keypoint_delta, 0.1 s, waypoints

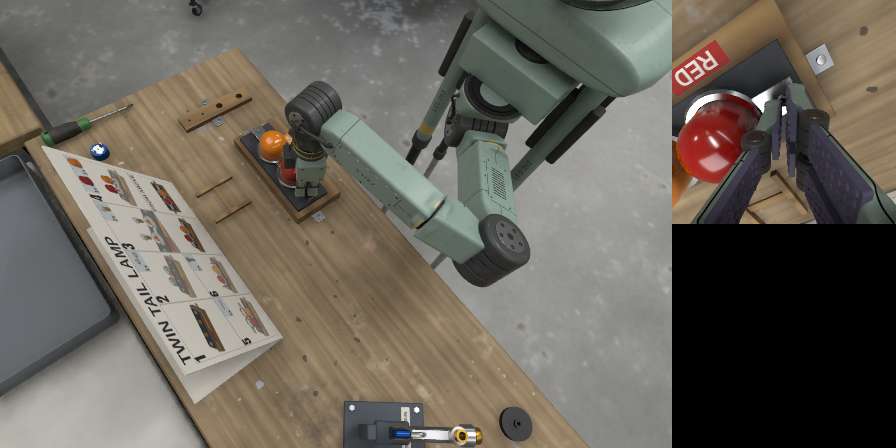R 27 779 443, 0 100 0, 13 0 -99, 3. Camera 1714, 10 90 42, 99 -11 0

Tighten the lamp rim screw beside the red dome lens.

R500500500493501510508501490
